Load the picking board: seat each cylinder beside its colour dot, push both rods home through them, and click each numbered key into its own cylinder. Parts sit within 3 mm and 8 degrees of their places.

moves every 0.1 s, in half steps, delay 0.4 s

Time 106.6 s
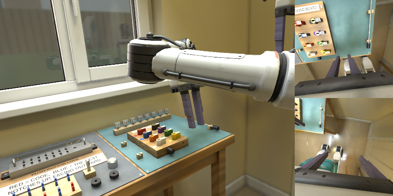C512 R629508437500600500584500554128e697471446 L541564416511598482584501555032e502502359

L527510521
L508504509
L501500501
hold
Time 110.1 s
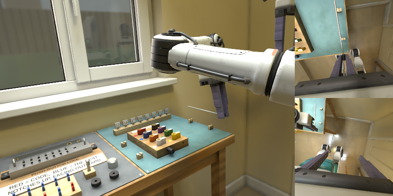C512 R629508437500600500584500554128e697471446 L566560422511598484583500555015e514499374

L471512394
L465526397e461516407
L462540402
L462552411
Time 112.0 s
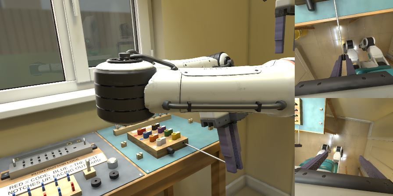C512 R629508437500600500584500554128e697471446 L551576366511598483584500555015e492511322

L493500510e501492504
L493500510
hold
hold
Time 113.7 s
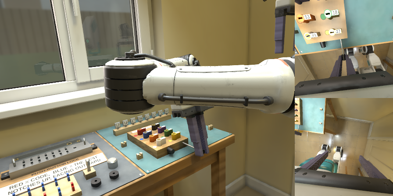C512 R629508437500600500584500554128e697471446 L534576392512598482584500555015e494509337

L491500511
L499500504501500501500
hold
hold
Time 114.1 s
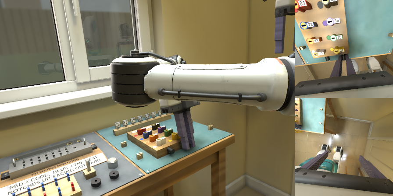C512 R629508437500600500584500554128e697471446 L528576402512598482584500555015e495510343

L497500503501500501512
hold
hold
hold
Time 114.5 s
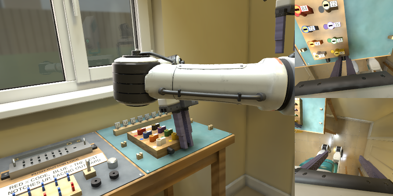C512 R629508437500600500584500554128e697471446 L527576402511598482584500555015e495510343

hold
hold
L501484501
L501454501
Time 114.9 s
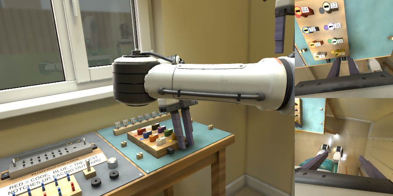C512 R629508437500600500584500554128e697471446 L527576402511598483584501555027e495510343

L489430508504500501500
L465420524510500504500
L439430541514500509500
L421452556518500513500e506474503
L411472563521500516500e504482504
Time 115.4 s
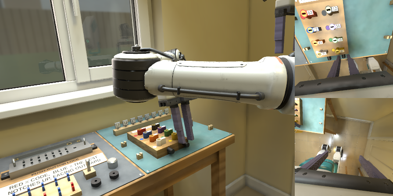C512 R629508437500600500584500554128e697471446 L526567403510598484584500555027e495506343

L405484569525500517500e501492501
L402494569527500518500
L399500569528500520500
L401506570528500520500
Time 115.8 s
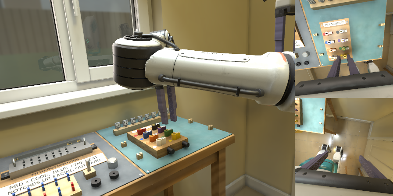C512 R629508437500600500584500554128e697471446 L512556413504600495584500555027e496502343

L402510572527500518500
L404516570525500517500
L405520569524500516500
L418524559518500513500
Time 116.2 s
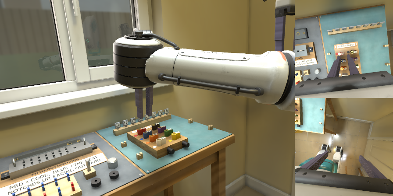C512 R629508437500600500584500554128e697471446 L488555430489598517584500555027e496502344

L439528544513500510500
L463524525508500506500
L484514510
hold
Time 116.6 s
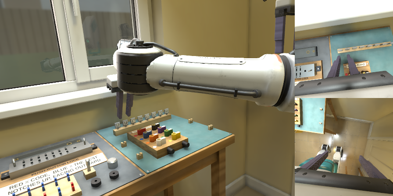C512 R629508437500600500584500554128e697471446 L468559444479592532584500555027e497506349

L501500501
hold
hold
hold
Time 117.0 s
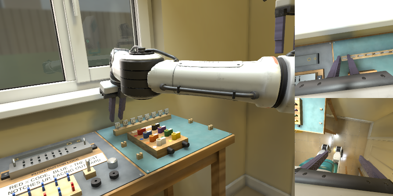C512 R629508437500600500584500554128e697471446 L464562447477591535584500555027e498508351

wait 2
L500506500
L501514499
L501532499
L500542500
L500530500
hold
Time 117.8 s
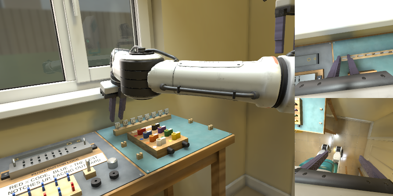C512 R629508437500600500584500554128e697471446 L464562447477591535584500555027e497509350

hold
L500500500
L500500500500500500473
hold
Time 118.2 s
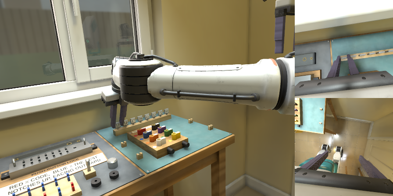C512 R629508437500600500584500554128e697471446 L464569447477591535584500555027e497512350

hold
hold
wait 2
L500496500
L500470500
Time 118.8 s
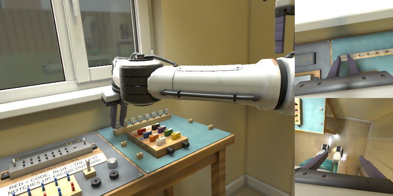C512 R629508437500600500584500554128e697471446 L464569447477591535584500555023e497512350

L504442499
L535434487
L569442476
L589462468e492472463
L601484465499500499500
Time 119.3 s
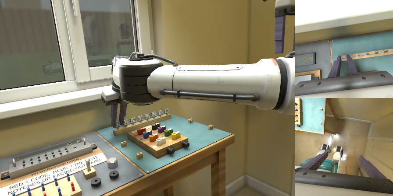C512 R629508437500600500584500554128e697471446 L464564447477591535584500555023e497509350

L606500462497500497500
L602508464
L581514471
L557516480
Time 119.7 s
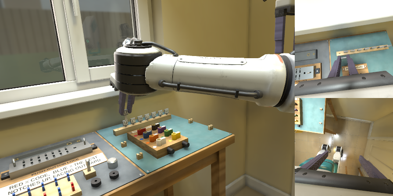C512 R629508437500600500584500554128e697471446 L479554442476590536584500555023e495504342

L530512490
L508506497
hold
hold
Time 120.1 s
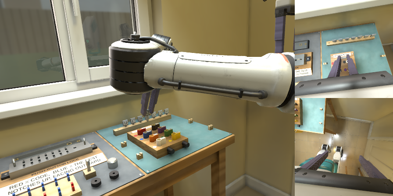C512 R629508437500600500584500554128e697471446 L499555435477591535584500555023e495503339

hold
hold
hold
L501502499
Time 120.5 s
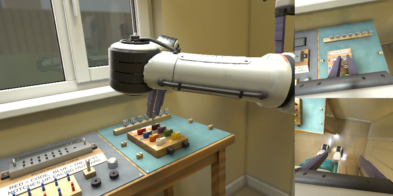C512 R629508437500600500584500554128e697471446 L501556434477591535584500555023e495504339

L501506499499500499500
L500508497
L500506500
L500508500
L500510500
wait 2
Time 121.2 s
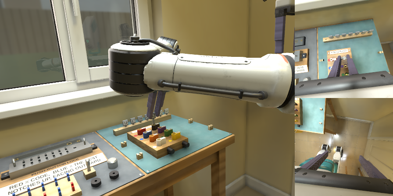C512 R629508437500600500584500554128e697471446 L501558434478591534584500555023e495504339

hold
L500512500
L500524500
L500532500
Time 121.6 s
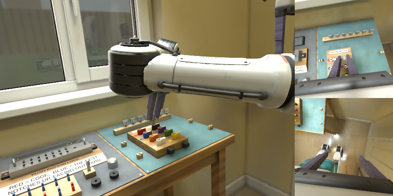C512 R629508437500600500584500554128e697471446 L501559434478591534584500555023e495505339

L500532500
L499526499
hold
L499508499
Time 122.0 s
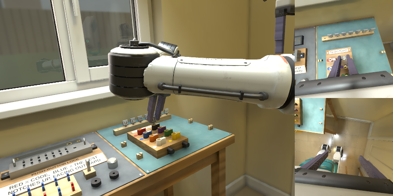C512 R629508437500600500584500554128e697471446 L501562434478591534584500555023e494506339

L499504499
L500502500
hold
hold
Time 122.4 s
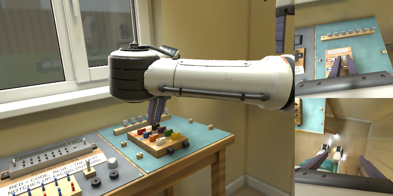C512 R629508437500600500584500554128e697471446 L501564434477591535584500555023e494507339

L499502499500500500510
L499502499500500500504
hold
hold
hold
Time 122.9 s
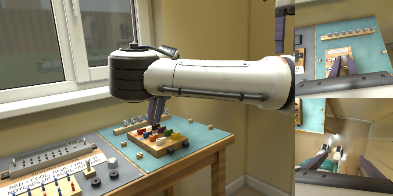C512 R629508437500600500584500554128e697471446 L501564434478591534584500555023e494507339

hold
L501482501
L501452501
L486442508
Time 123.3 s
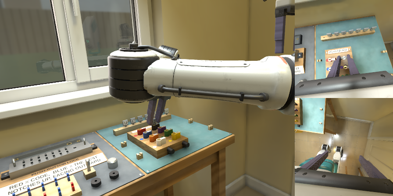C512 R629508437500600500584500554128e697471446 L501564434478591534584500555027e494507339

L462454524
L435480539
L418508551501500501500
L411528555
